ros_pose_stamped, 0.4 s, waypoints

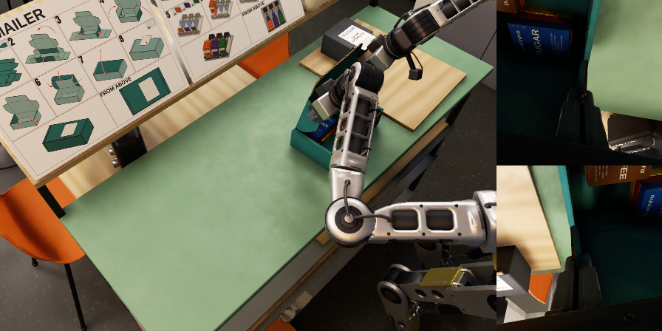R 517 -56 157, 49 2 -87, -8 100 -2, 2. L 522 155 158, 49 -5 -87, 13 99 2, 2. Base. Camera 183 797 925, 38 -44 -81, -76 -65 0
right_pose: {position: {x: 0.5169, y: -0.0558, z: 0.1568}, orientation: {x: -0.042, y: 0.966, z: 0.001, w: 0.253}}
right_gripper: {position: 0.0022}
left_pose: {position: {x: 0.5223, y: 0.1549, z: 0.1580}, orientation: {x: 0.066, y: 0.965, z: -0.007, w: 0.254}}
left_gripper: {position: 0.0022}
base: {forward: 0.0000, left: 0.0000, turn_left: 0.000}

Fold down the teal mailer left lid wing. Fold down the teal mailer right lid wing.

right_pose: {position: {x: 0.4978, y: -0.0501, z: 0.1438}, orientation: {x: 0.038, y: 0.935, z: -0.005, w: 0.354}}
right_gripper: {position: 0.0004}
left_pose: {position: {x: 0.5039, y: 0.1505, z: 0.1449}, orientation: {x: -0.012, y: 0.935, z: -0.006, w: 0.353}}
left_gripper: {position: 0.0000}
base: {forward: 0.0001, left: 0.0000, turn_left: 0.000}
